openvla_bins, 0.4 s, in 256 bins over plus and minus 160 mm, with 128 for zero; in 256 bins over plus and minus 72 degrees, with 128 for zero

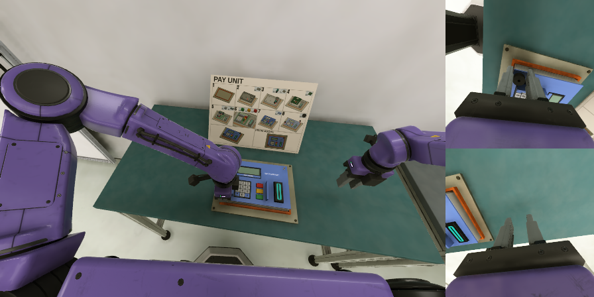R 415 115 557, 0 59 80, 99 12 -8, 30. L 3 160 588, 0 59 81, 7 -80 59, 29. Base. Camera 633, 0 -59 -81

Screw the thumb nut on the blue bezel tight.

128 128 128 128 128 128 80 132 132 125 127 78 60 79 128 128 128
